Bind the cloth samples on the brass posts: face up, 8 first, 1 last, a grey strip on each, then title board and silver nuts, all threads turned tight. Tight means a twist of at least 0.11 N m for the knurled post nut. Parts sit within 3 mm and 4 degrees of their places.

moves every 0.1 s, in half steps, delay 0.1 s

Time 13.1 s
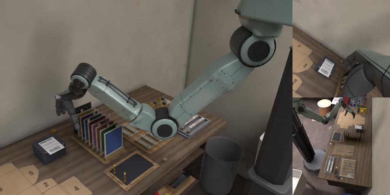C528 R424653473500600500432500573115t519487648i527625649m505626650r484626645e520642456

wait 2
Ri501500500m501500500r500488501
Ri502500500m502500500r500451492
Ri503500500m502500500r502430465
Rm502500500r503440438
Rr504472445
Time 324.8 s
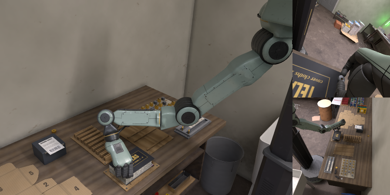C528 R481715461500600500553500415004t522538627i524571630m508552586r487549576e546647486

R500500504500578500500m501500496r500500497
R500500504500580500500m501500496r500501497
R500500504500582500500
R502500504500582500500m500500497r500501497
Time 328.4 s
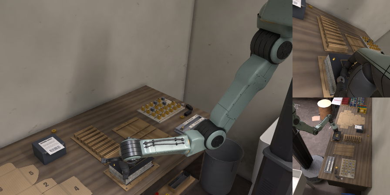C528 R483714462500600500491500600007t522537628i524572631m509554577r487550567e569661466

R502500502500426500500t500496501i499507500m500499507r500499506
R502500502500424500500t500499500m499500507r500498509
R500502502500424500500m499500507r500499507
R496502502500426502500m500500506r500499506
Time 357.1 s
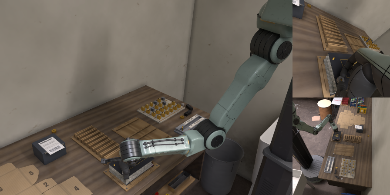C528 R483714462500600500493500600005t520539628i525571631m508554576r487552568e569660466

R500500500500496500500t501503499i500497499
R500500500500496500500t500499500i500501500
R500498500500496500500
R500496500500496500500t500499500i500501500
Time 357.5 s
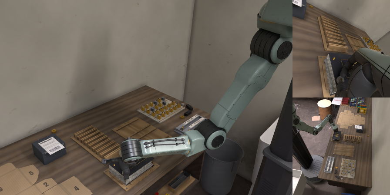C528 R483714462500600500490500599006t520538628i524571631m508554576r487552568e569661466

R500496500500490500500t500499500i500501500
R500496500500466500500t500497500i500503500
R500498502500442500500t501494500i499508499m500499504r500499503
R500500504500432500500i499507500m500499507r500499506
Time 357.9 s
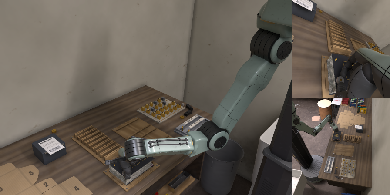C528 R483713462501600500477500597008t520536628i524573631m508554576r487552568e572663467

R498500502498430502500t502498501i499505500m500500507r500499506
R498500502498430502500m500500507r500499507
R498500502500430502500m500500506r500498505
R498500502500430502500m500499505r500498505
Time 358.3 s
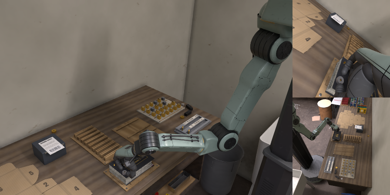C528 R483713463501600500427501568015t522532629i523580631m508553585r487550576e585669474

R498500500500432502500
R498504500498444502500m500500502
R498506500498458500500
R500506502500478500500
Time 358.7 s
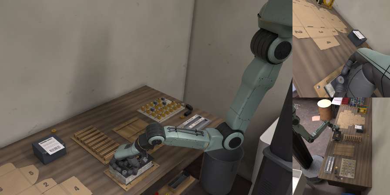C528 R482714463500600500404500528015t522532629i523580631m508552589r487548579e593672480

hold
R500500500
hold
Rt500502500i500498500
Rt500505500i500495500
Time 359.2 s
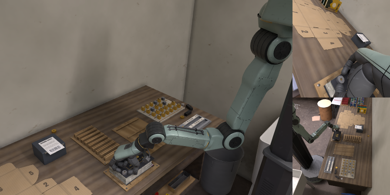C528 R482714463500600501403500523015t522532629i523580631m508553590r487548579e594672481

hold
Ri500495500
Rt500497500i501495500
Ri501495500
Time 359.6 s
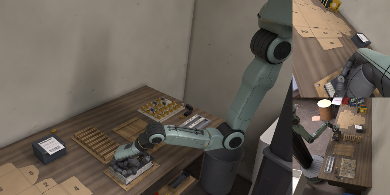C528 R482714463500600501403500523008t522536629i524574631m508553590r487548579e594672481

Ri500495500
Rt501506498i501495497m500500499r500500499
Rt501514494i502489493m500499496r500500497
Rt502519492i503484490r500500496
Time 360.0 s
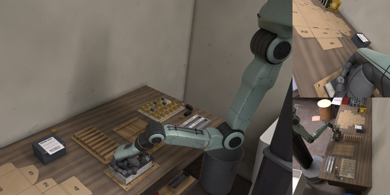C528 R482714463500600500403500523008t522534629i524571631m508553589r487548579e594672481

Rm500500496
Rt502518492i503483491m500500496r500500497
Rm500500496r500500497
Ri503482490m500500496r500500497
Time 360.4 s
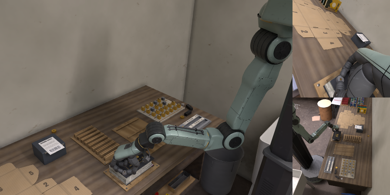C528 R482714463500600501403500523004t523538628i528570631m508552583r487548575e594672481

Rm500500496r500501497
R500502498500512500500t502516492i499484490m500500496r500501497
R502502502500528500500t504517491m500500496r500501497
R502502500500536500500t505518491i504483490m500501497r500501497
